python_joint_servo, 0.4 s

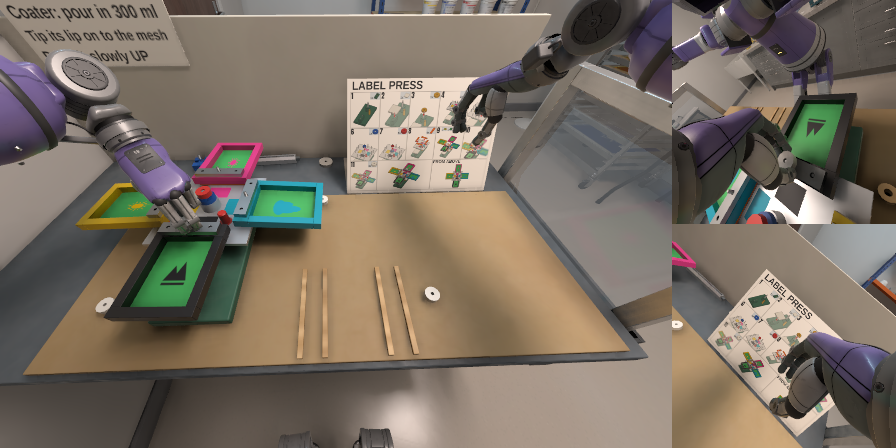R joints 142 59 -109 86 93 -55 14, 618 -304 228, 0 0 -100, 97 25 0, 39, tips 15 20 124, 24 73 125, 6 74 125, -10 40 66. L joints 130 56 -107 83 133 -93 -107, 461 266 153, 0 0 -100, 66 75 0, 22, tips 15 -29 124, 24 -66 125, 6 -66 125, -10 -44 55. Torso joints 389. Base. Head -2 50. Camera 177 -3 465, 65 -3 -76, -4 -100 0
right.servo_j([2.475, 1.023, -1.906, 1.507, 1.627, -0.955, 0.241])
right.gripper.move(0.039)
right.move_thumb(0.015, 0.020, 0.124)
right.move_index(0.024, 0.073, 0.125)
right.move_middle(0.006, 0.074, 0.125)
right.move_ring(-0.010, 0.040, 0.066)
left.servo_j([2.274, 0.973, -1.868, 1.451, 2.316, -1.624, -1.863])
left.gripper.move(0.022)
left.move_thumb(0.015, -0.029, 0.124)
left.move_index(0.024, -0.066, 0.125)
left.move_middle(0.006, -0.066, 0.125)
left.move_ring(-0.010, -0.044, 0.055)
torso.move(0.389)
base.move(0.000, 0.000, 0.000)
head.move(-0.044, 0.868)

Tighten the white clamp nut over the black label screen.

right.servo_j([2.474, 1.024, -1.906, 1.506, 1.628, -0.954, 0.239])
right.move_thumb(0.015, 0.019, 0.124)
left.servo_j([2.288, 0.755, -1.906, 1.419, 2.102, -1.944, -2.534])
left.gripper.move(0.007)
left.move_thumb(0.014, -0.046, 0.119)
left.move_index(0.023, -0.058, 0.123)
left.move_middle(0.006, -0.056, 0.121)
left.move_ring(-0.010, -0.043, 0.056)
head.move(-0.045, 0.868)
